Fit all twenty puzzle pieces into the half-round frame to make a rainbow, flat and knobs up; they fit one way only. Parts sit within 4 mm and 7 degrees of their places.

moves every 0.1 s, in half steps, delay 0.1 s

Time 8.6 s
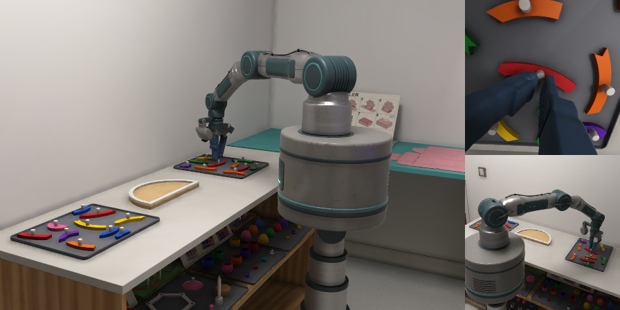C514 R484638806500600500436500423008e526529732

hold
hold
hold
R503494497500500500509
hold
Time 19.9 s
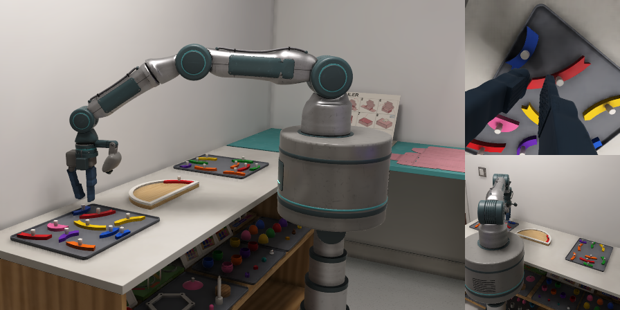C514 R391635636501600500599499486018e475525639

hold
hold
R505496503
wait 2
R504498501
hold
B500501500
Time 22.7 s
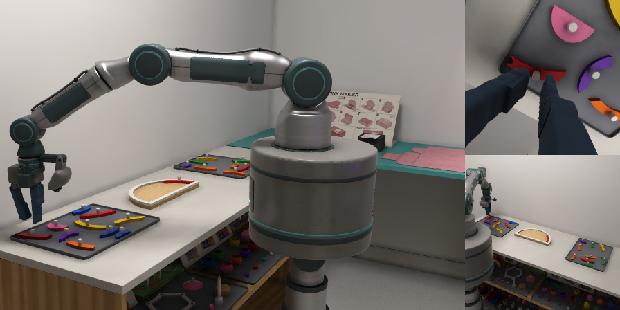C514 R367635588500600500599500486018e451525591

R498516484
R498526484
R499530492
R502530498
R504526501
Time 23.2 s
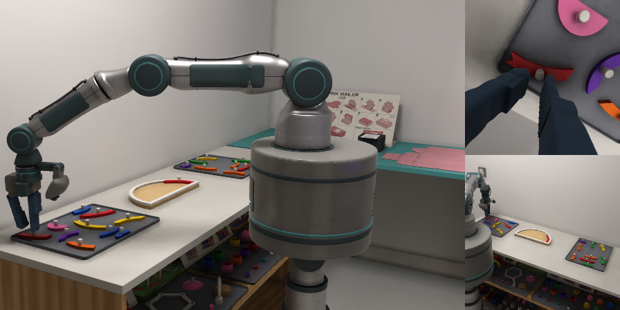C514 R366642585501600500599499485018e450534589

R504516501
R504510501
hold
R504500501
R504498501500500502491
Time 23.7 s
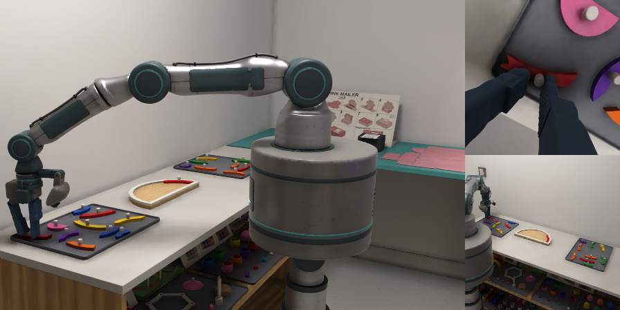C514 R366645585500600500599500485018e450536589

hold
hold
hold
hold
R504488499500500500497
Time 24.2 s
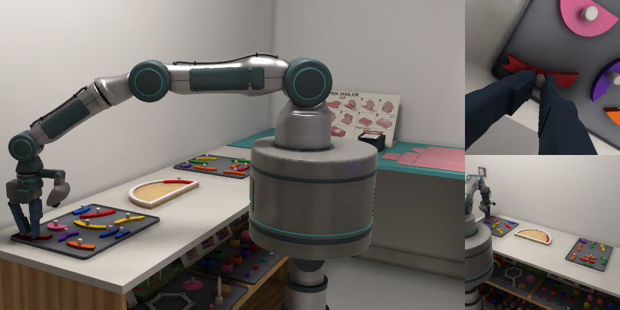C514 R366645585500600500599500485011e450536589

R504474499
R502458500
R502450502
R502458502
R504472501
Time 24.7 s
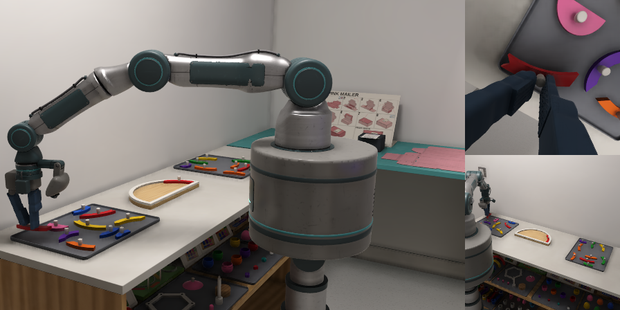C514 R366636585500600500599500485010e451527589

R504486501
hold
hold
hold
R505484507498502500500
R511470517498508500500
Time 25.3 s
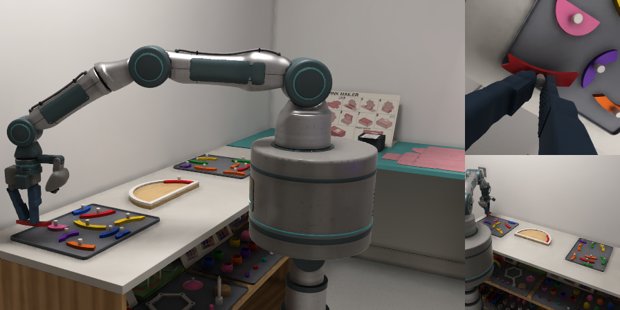C514 R366634585500600500599500485010e451525589

R520462541500520500500
R534466567500532500500
R545474593500544500500
R552482608500552500500
R555492616499556498500
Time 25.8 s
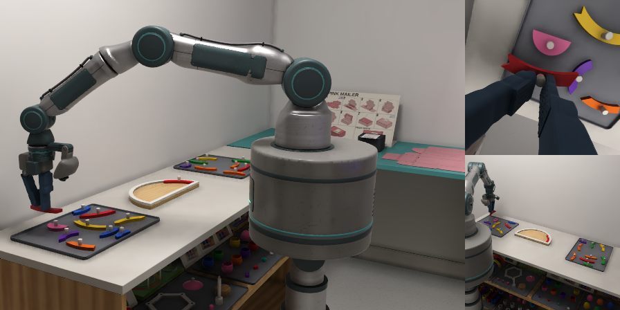C514 R374627604499600500589500455010e454509600

R555496618501556497500
R555498619502558499500
R557496619502558499500
R556496619500558500500
R557498618501558498500
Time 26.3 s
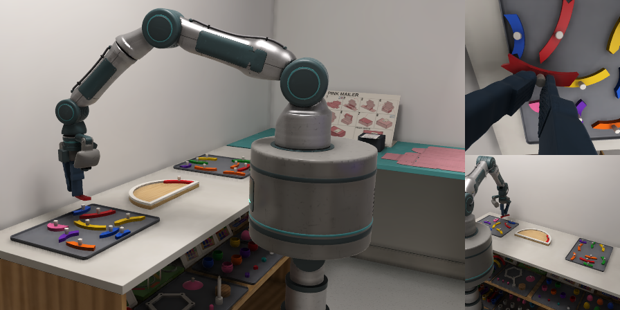C514 R387627632500600499558500419010e459500618

R555498618501558498500
R556498617501556498500
R557498617502556501500
R557496616502558500500
R555496617502558498500
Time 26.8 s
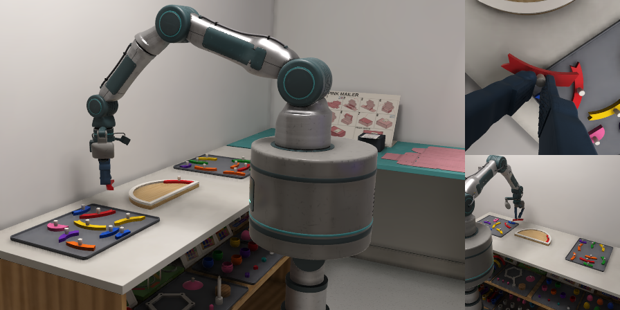C514 R403627667499600499504499400010e467498636

R554496616502558498500
R554498616502558500500
R555498616500558500500
R555498615502556499500
R552498610502554499500
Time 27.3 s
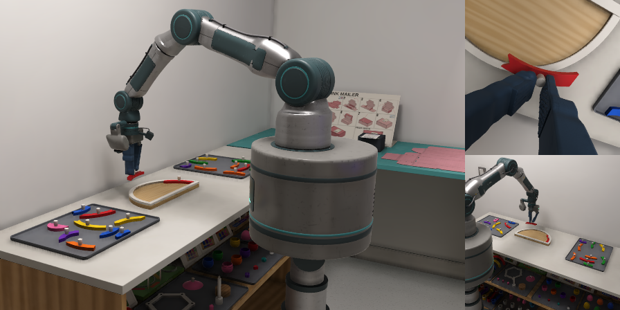C514 R416627695500600499457499410010e476503654

R548502597502548499500
R541508581502540499500
R527520555502528499500
R515526530503516500500
R507526510
